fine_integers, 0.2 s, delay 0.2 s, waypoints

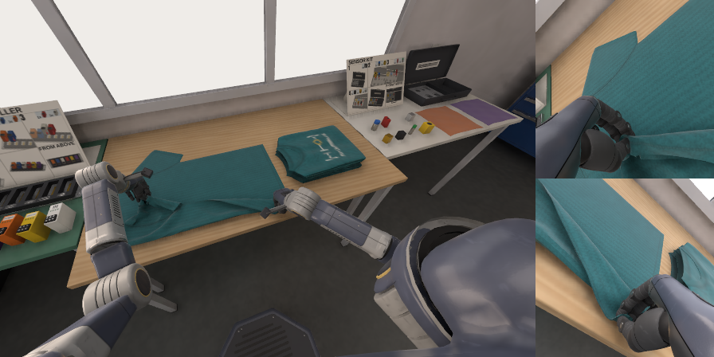R 461 -194 816, 0 0 -100, 100 0 0, 0, tips 16 49 120, 20 59 125, 4 55 124, -12 53 121, -28 56 109. L 654 274 847, -14 0 -99, -99 0 14, 0, tips 15 -49 120, 23 -57 126, 5 -56 125, -12 -50 122, -27 -52 109. Base. Camera 107 -25 1455, 62 -21 -76, -32 -95 0
46147,-19427,81574,22182,22186,37,0,1578,4856,11953,2043,5907,12534,384,5481,12369,-1215,5319,12132,-2797,5559,10933,65373,27380,84693,21519,-21484,-1494,0,1474,-4889,12008,2291,-5720,12570,459,-5642,12529,-1216,-5029,12165,-2735,-5238,10912,0,0,0

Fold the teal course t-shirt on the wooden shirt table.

46322,-19734,82779,22233,22252,-137,0,1931,7257,10560,1961,3767,11645,481,4742,11985,-1214,5138,12130,-2789,5460,10932,65410,27369,84675,21553,-21508,-1431,0,2002,-7396,10498,1941,-3496,11551,504,-4532,11990,-1217,-5114,12166,-2707,-5324,10912,17,26,-3
